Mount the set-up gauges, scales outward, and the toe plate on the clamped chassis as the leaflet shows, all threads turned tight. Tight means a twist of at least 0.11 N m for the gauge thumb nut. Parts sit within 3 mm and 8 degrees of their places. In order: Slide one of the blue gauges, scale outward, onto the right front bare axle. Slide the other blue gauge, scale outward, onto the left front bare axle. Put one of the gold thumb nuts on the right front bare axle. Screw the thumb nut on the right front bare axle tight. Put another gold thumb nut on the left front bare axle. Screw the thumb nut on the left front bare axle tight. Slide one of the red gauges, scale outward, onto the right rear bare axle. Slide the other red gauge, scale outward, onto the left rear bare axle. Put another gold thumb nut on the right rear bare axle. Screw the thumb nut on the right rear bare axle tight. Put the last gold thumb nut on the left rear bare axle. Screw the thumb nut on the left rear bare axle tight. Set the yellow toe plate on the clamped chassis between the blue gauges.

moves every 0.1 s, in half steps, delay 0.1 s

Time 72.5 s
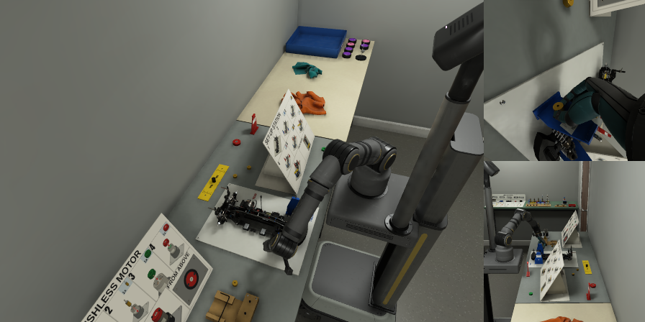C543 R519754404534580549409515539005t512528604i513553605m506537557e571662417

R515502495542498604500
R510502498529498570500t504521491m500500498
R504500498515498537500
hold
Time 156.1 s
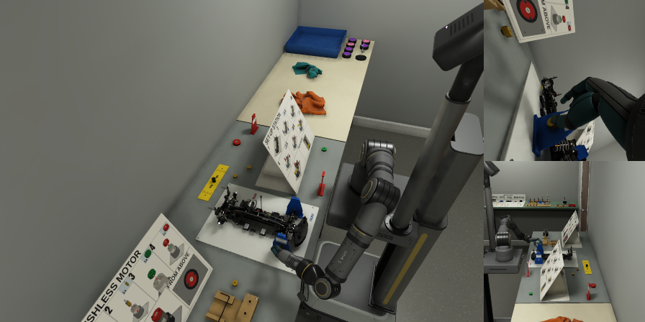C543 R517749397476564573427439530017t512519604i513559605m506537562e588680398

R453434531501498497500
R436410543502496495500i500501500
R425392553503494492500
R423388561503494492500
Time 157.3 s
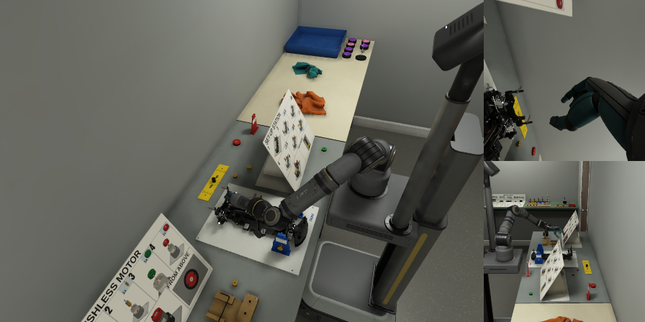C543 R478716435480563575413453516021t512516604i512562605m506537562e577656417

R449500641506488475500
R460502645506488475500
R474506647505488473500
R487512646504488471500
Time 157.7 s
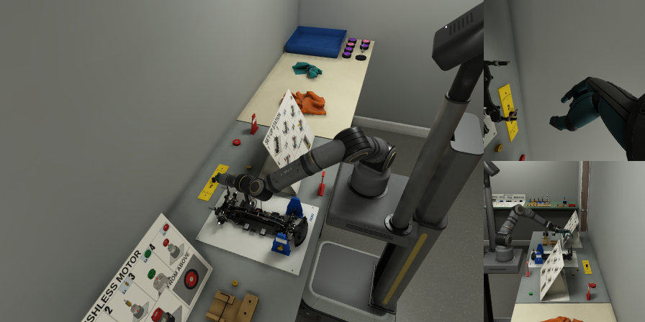C543 R469717464485563576405468507021t512516604i512562605m506537562e569652428

R500534635504490471500
R506560621503492474500
R514588604502492477500
R518606593500494478500
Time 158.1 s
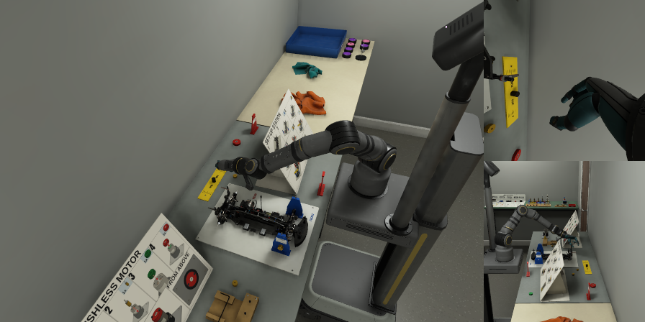C543 R470726486491563577401485501021t512516604i512562605m506537562e563654434

R523614586499494478500
R525614581500494480500
R523594567499496483500
R519568549499496489500
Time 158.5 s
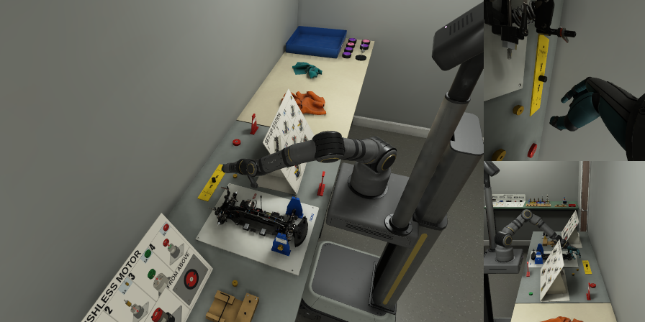C543 R474746500496564577400497498021t512516604i512562605m506537562e554665436

R510536526497498495500
hold
hold
hold
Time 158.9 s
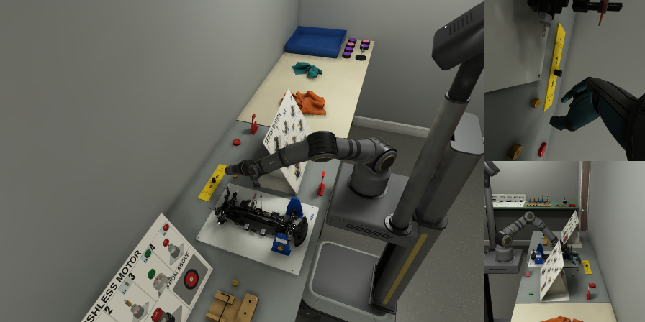C543 R475750503497565576400500497021t512516604i512562605m506537562e552666439

hold
R501504502
R500512504502500499500
R501526506
R500534509
R502538508
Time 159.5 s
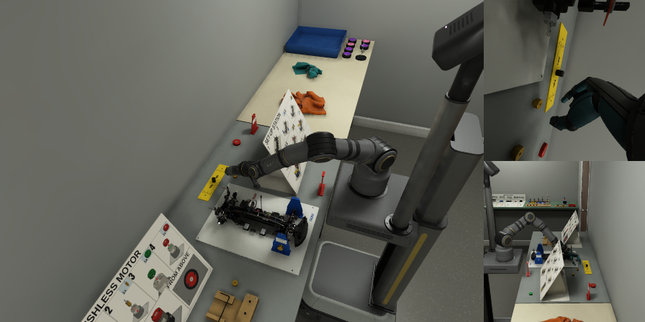C543 R475752504498564577400500497021t512516604i512562605m506537562e552667440

R502538508
R500536509
R499536507
R501528506
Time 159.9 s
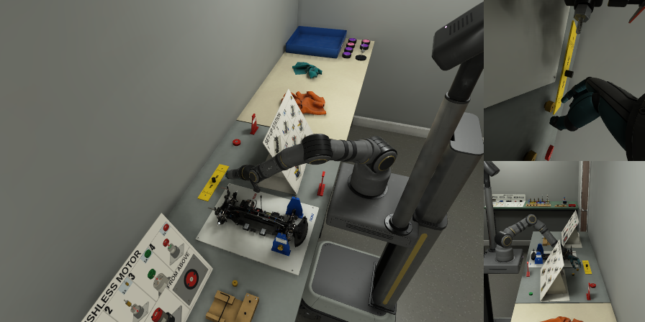C543 R475759505498564577400500497021t512516604i512562605m506537562e549671442

R500520504
hold
R501504502500498500500
hold
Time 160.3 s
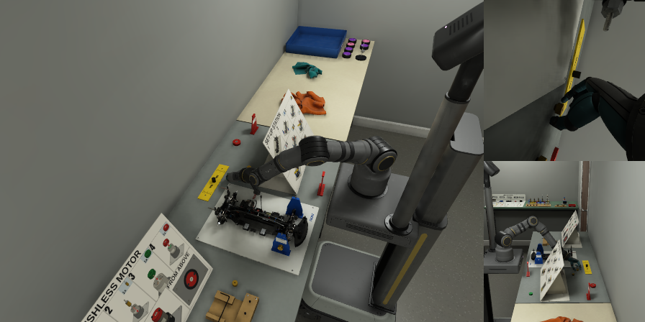C543 R475764506498564577400500497021t512516604i512562605m506537562e548674444

Rt500503500i500498500
Rt500505500i500496500
hold
Rt500504500i500496500
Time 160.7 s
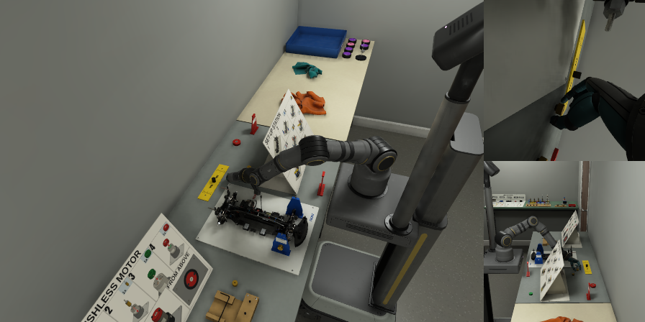C543 R475764506497564577400500496018t512519604i513560605m506537562e548674444

Rt500504500i500496500
Rt500504500i500496500
Rt500504500i500496500
Rt500504500i500496500
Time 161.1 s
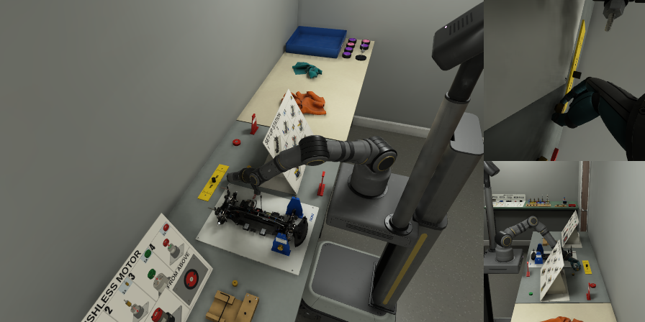C543 R475764506497564577400500496010t512524604i513555605m506537562e548674444

Rt500504500i500496500
Rt500501500i500499500
Rt501506498i501494498m500500499
Rt501510497i502490497m500500497
R501498502t501511496i502489496
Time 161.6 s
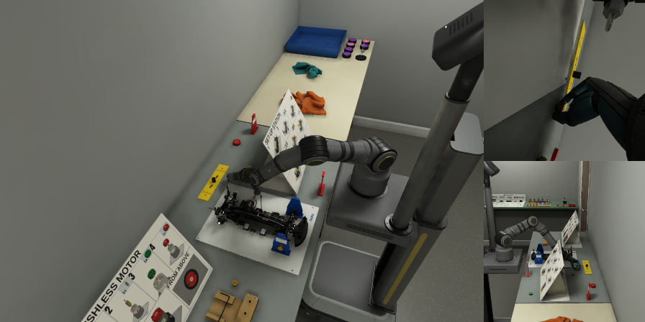C543 R475764506497564577400500496007t513526605i513553605m506537562e548674444

R501490502t501512496i502489496m500500497
R501482502m500500497
R501468502t501511497i501489497
R501458502m500500497e512478488
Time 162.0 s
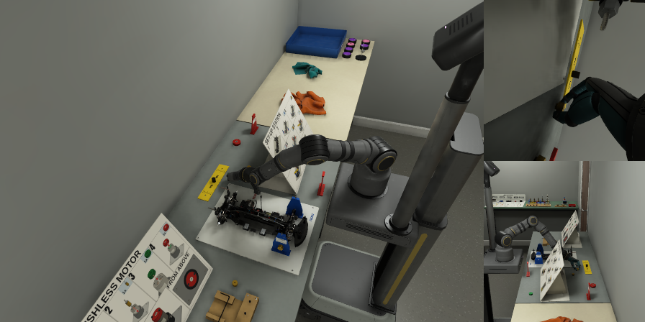C543 R475762506497564577400500496005t513527604i513552605m506537558e548672444

R501458502e513478485
R501468502e510484489
Rm500500498e506490495
R501492502
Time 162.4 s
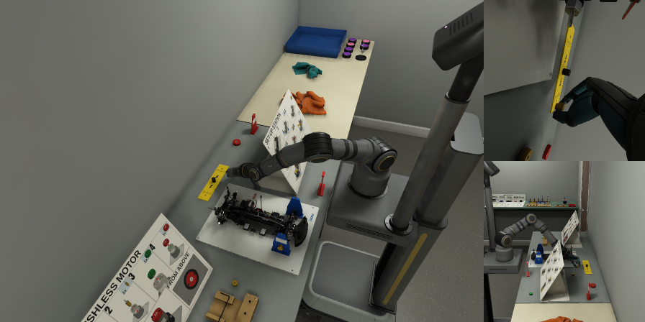C543 R475756506497564577400500496005t513527604i513552605m506537555e550669442

hold
Rm500501499
hold
R500498500
R500492491
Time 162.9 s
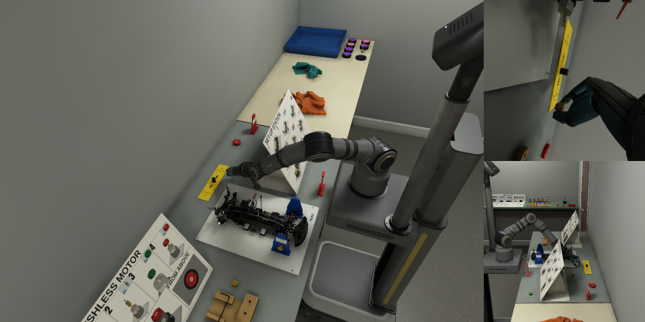C543 R475755506497564577400500496006t513527604i513552605m506538553e551668442

R500480482
R501454473
R502428471
R501396479
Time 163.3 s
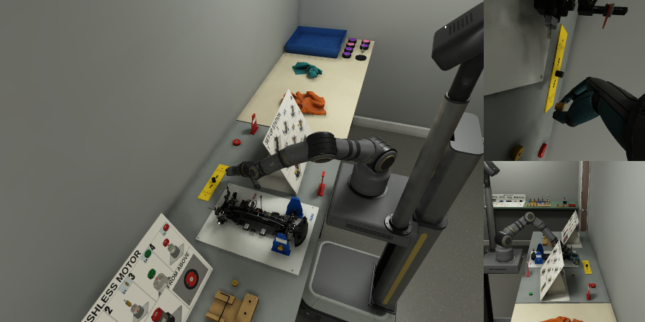C543 R475750502497564577400500496006t513527604i513552605m506538553e552666439

R502376490
R501364497
R503368501
R502392504
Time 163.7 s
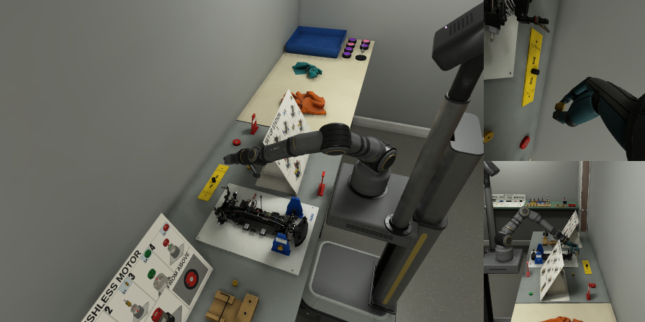C543 R475725500497564577400499496006t513527604i513552605m506538553e563651439

R502422504
R501456502
hold
hold
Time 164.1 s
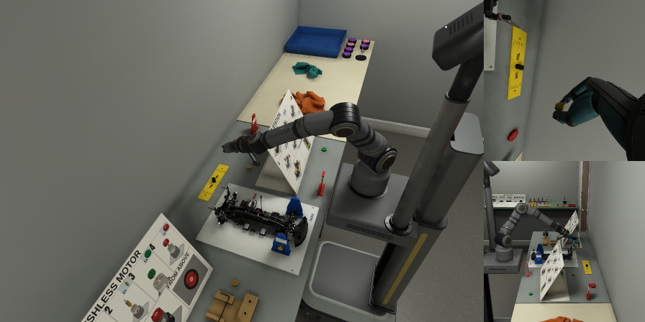C543 R476715500497564577400500496006t513527604i513552605m506538553e568645445

hold
B500501500
B498506500
B493517500
B488530500
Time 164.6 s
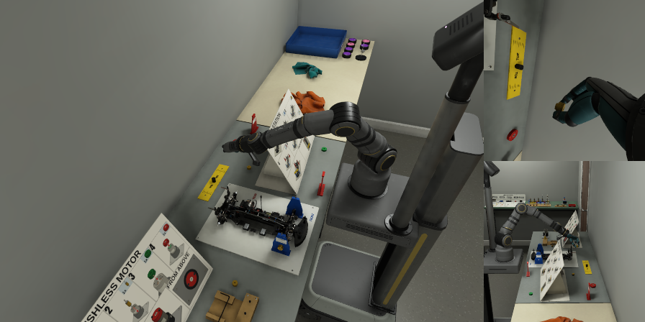C543 R475715499497564577400500496006t513527604i513552605m506538553e568645442

B484541501
B481549501
B478556501
B476560501
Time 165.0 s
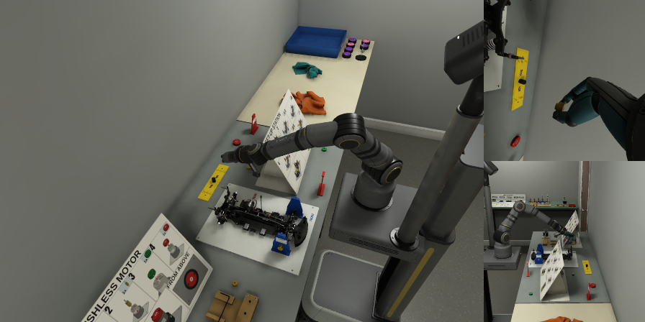C543 R475715482497564577400500496006t513527604i513552605m506538553e568645427

B476560501
B477558501
R500500504 B479554501
B482547501
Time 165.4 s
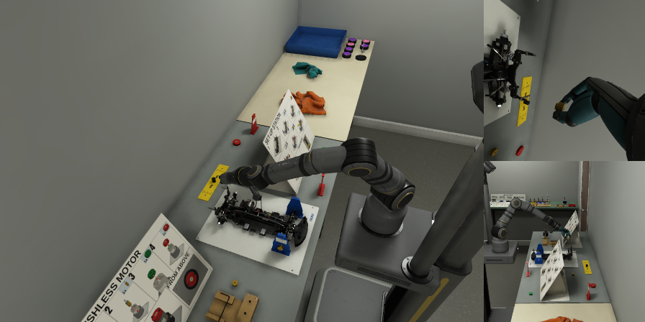C543 R475715454497564577400500496006t513527604i513552605m506538553e567645400

B486537500
B490526500
B495513500
hold
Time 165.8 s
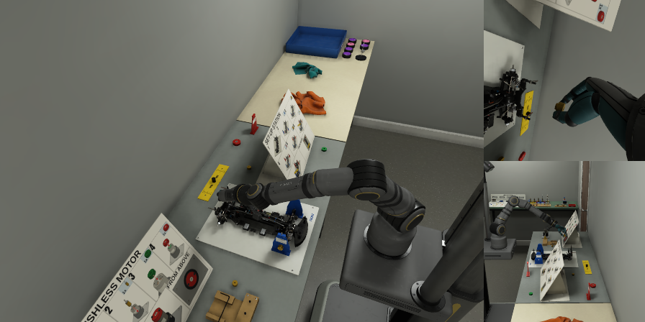C543 R474715436497564577400500496006t513527604i513552605m506538553e567645382

hold
R492488515495498504500 B500500500
R481472526493496508500
R465446554485494516500
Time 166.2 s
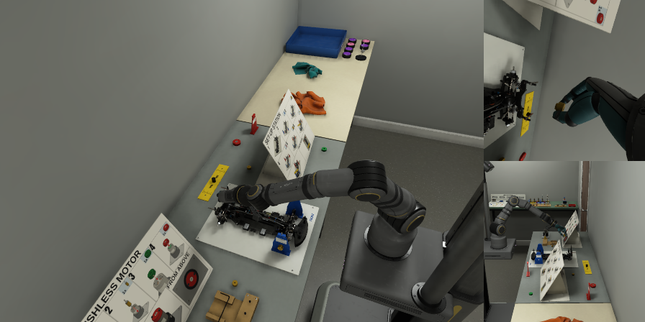C543 R474715436496564576400499495006t513527604i513552605m506538553e567645382

R454428577480490523500
R448418593475488527500
R457418597473488528500
R489434595473490528500
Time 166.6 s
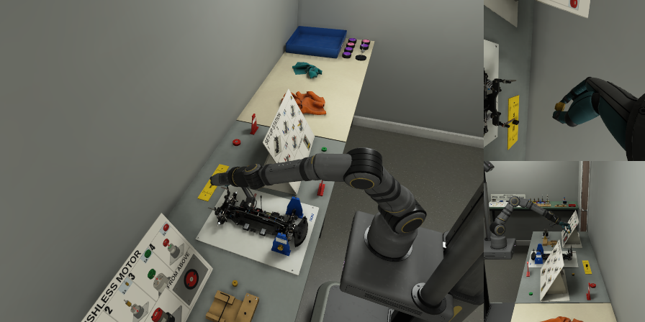C543 R465703449483572567402485491006t513527604i513552605m506538553e567642399

R526456589477490526500
R561476575476490524500
R592488556474488525500
R620490535472488526500
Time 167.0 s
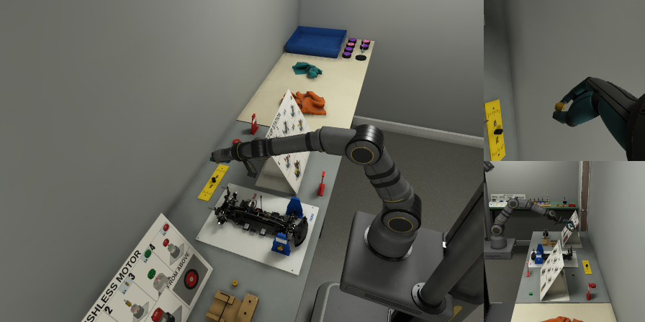C543 R467696462469577556405470488006t513527604i513552605m506538553e575640412

R638494507470488525500
R645502485466488522500
R646506478465488521500
R648508477465488521500
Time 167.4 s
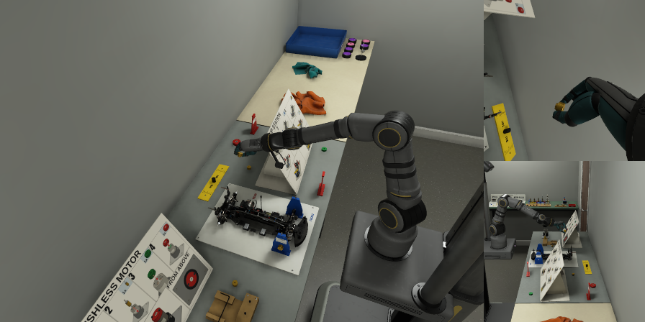C543 R493694464451579537413452489006t513527604i513552605m506538553e596632411

R647506480466488522500
R645508481466486522500
R642512482464486523500
R629524484464488521500
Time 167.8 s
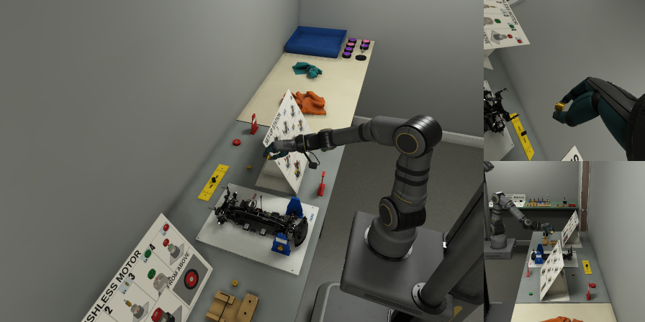C543 R515695461440577520420440493006t513527604i513552605m506538553e602630403

R610544486464488521500
R586570491465488519500
R560598496465488519500
R539622499464488517500
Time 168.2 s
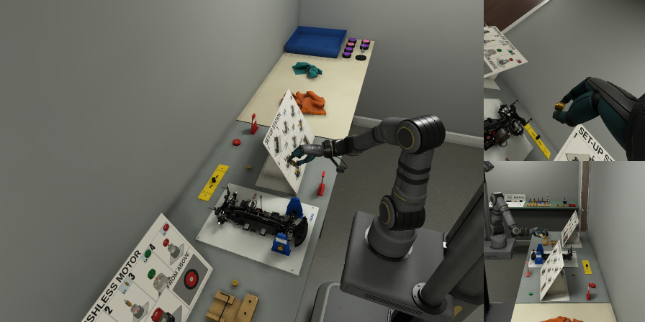C543 R535701457429570500430429501006t513527604i513552605m506538553e604631409

R523638502464488517500
R514644502464488517500e510618668
R512646501466488516500e510640650
R509640500467490515500e507646620
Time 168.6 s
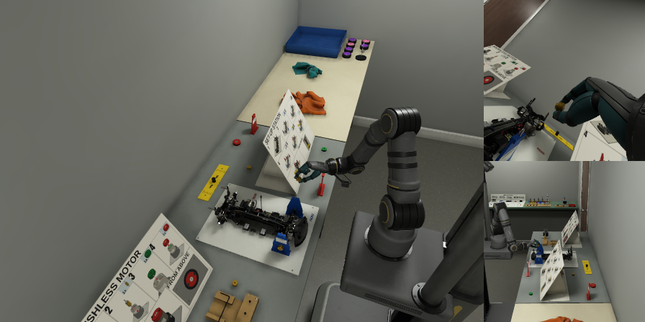C543 R541723457422559480438423512006t513527604i513552605m506538553e605645438

R508626498474490510500e501638588
R504606494481494507500
R501582493488496503500
R498560492
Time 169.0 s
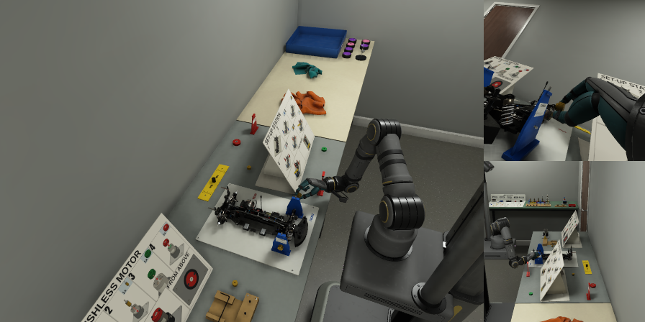C543 R542748456419547465444420523006t513527604i513552605m506538553e606673458

R497540495
R496524497
hold
hold
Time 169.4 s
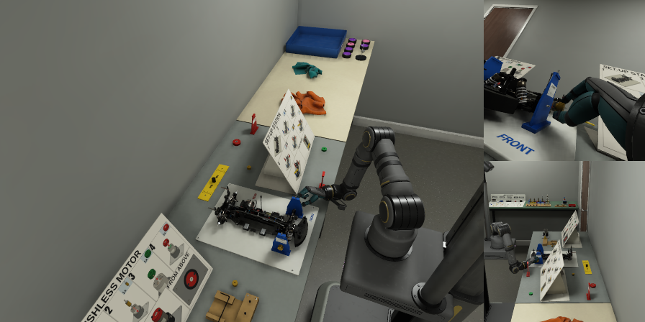C543 R542755455419546464444421524006t513527604i513552605m506538553e605679459

R500500500
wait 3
R496500495
R492500493503498501500
R490500489
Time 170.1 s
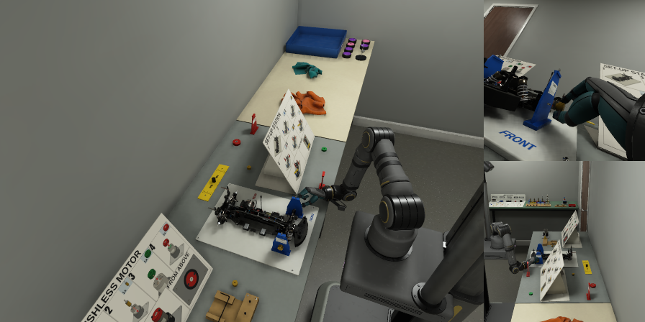C543 R542755455419547464444421524006t513527604i513552605m506538553e605679459

R493500490
R494500492
R497500493
hold
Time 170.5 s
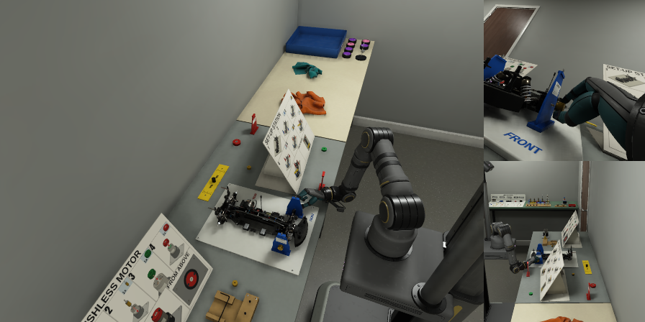C543 R540755453419547464444420522006t513527604i513552605m506538553e604679459

R500498496
R501498497
hold
R497500499
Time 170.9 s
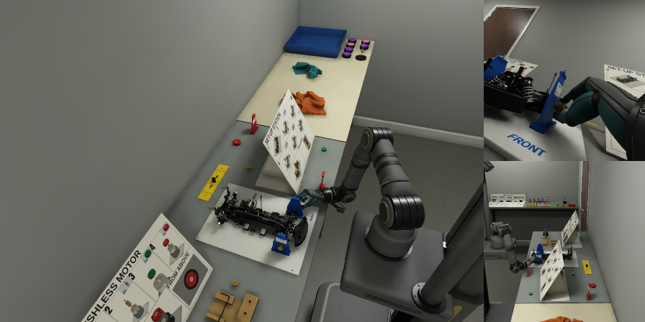C543 R540755452419547464444420522006t513527604i513552605m506538553e604679459

R494500501
hold
R496500500
R499500498
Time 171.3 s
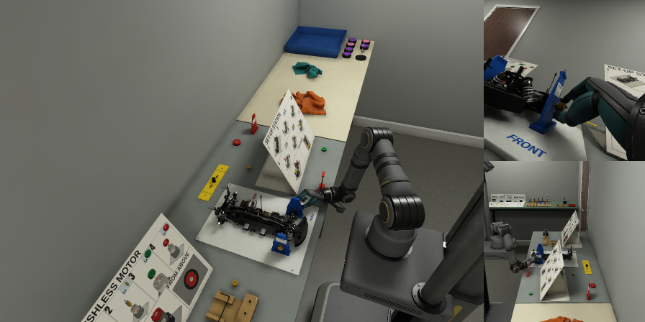C543 R540755452419547464444420522006t513527604i513552605m506538553e604679459

R503500496
hold
R500500496
R496500497
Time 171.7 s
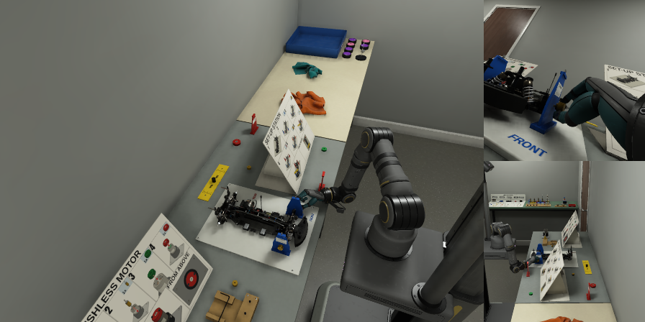C543 R540755452419547464444420522006t512527604i513552605m506538553e604679459

R496500495499500498500
R496498495497500495500
R495498494494500487500
R493496494488500475500
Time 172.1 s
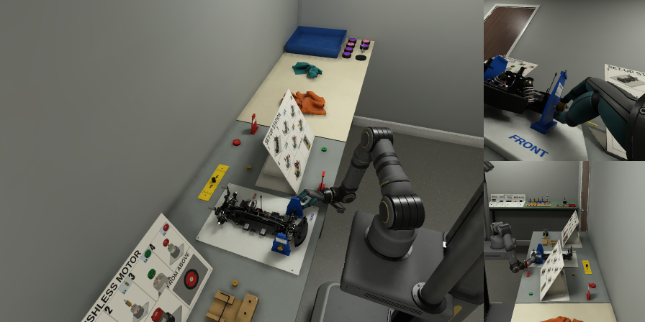C543 R540755452420547464443421523006t512527604i513552605m506538553e604678459

R493496494484500461500
R492494497477500447500t504511497
R490492498473500433500
R487492501468500422500
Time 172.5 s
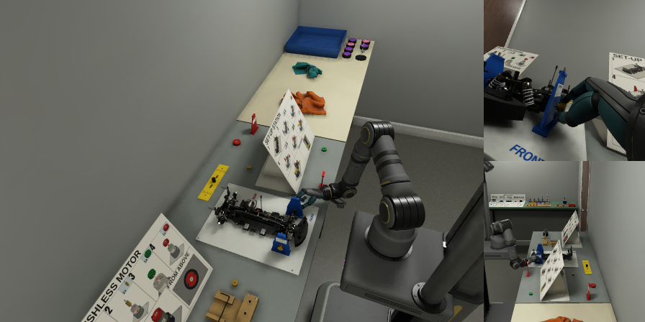C543 R540755452434562458425441531006t511527604i513552605m506538553e599664453

R486492502465500415500
R485494500462500409500
R485496500461500408500
R486500502463500407500
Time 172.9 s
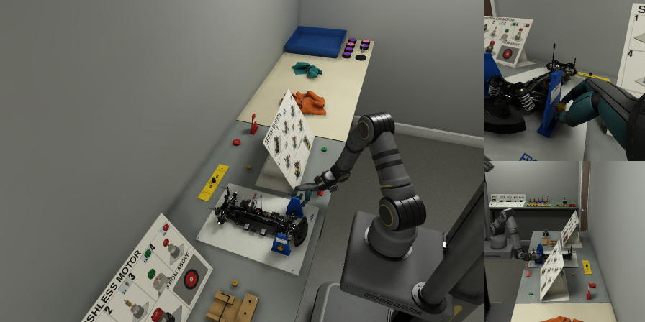C543 R540754452466576444408486537006t512527604i513552605m506538553e592652443

R487502500464500409500
R487502500467500414500
R488504499469500420500
R490504498474500430500
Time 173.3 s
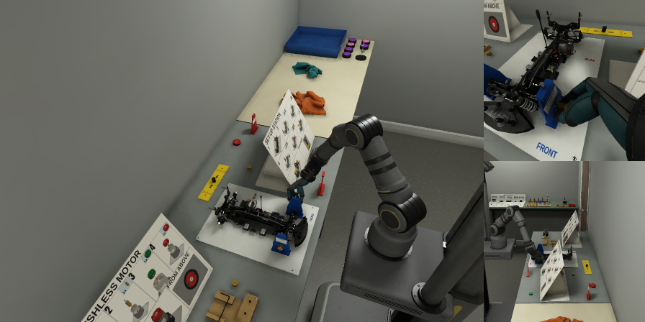C543 R539754452506568427416543533006t512527604i513552605m506538553e579651435

R491504495479500441500
R493504494485500458500
R496502495489500472500e466530494
hold
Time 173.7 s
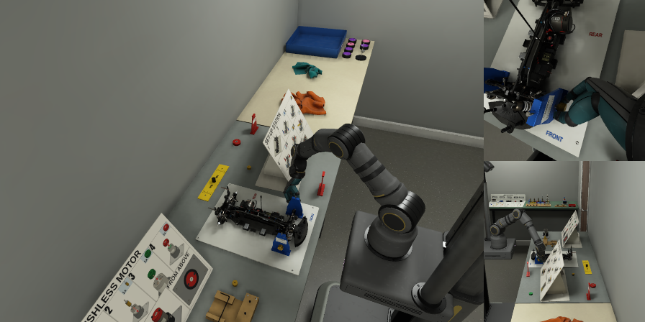C543 R539754452529551419439575525006t512527604i513552605m506538553e568658434

Rt500506498i501493498
R500498500499500498500
hold
Ri501492497
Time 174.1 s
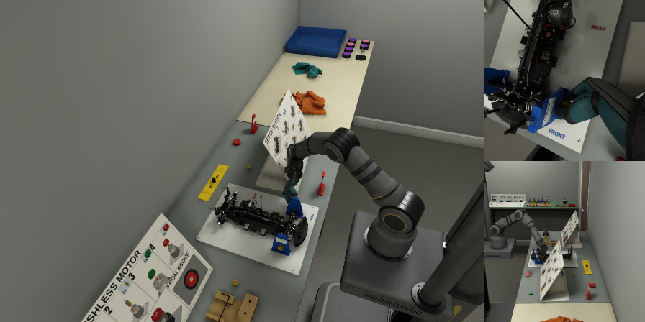C543 R538754452532547418443579523000t514534602i514546604m506538553e565660433

hold
R503500501
R504500505e494504496
R507498510e490508498
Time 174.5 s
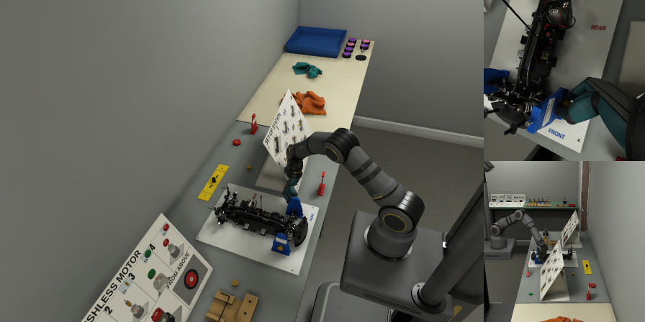C543 R538754452532547418444579523000t514534602i514546604m506538553e565660433

R507498515t499506498e490510498
R505498515i501494498
R504500514
hold
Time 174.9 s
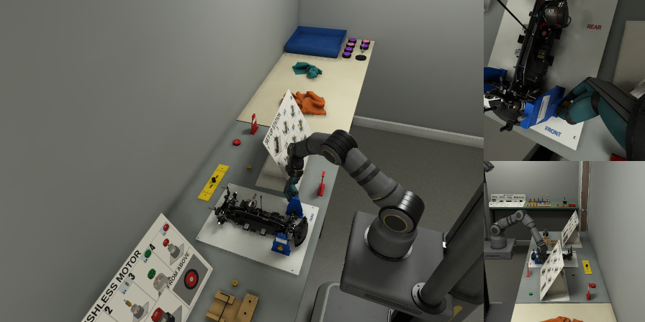C543 R539754454532547418444579523000t513534603i514545604m506538553e564662433

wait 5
R501500497
hold
hold
R500498500
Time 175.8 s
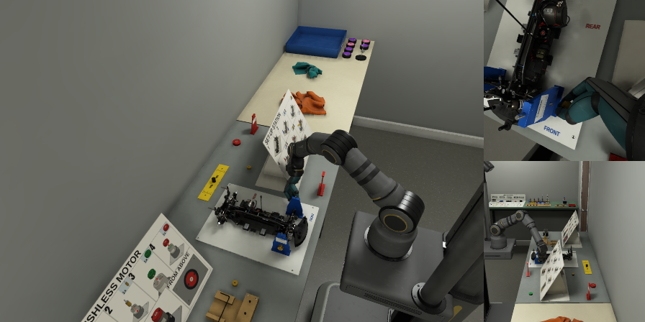C543 R540754454532547418444579523000t513534603i514545604m506538553e564662433

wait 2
R503474505499498512500
R503446512498498525500
R507406521501496544500
R510384531504494556500
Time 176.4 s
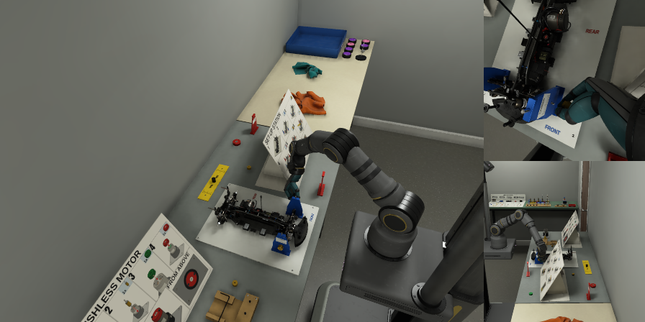C543 R540749455528549418436574522000t513534603i514545604m506538553e568657433

R514390540513494560500
R517418545522496561500
R519460551532500555500
R520494557541502549500
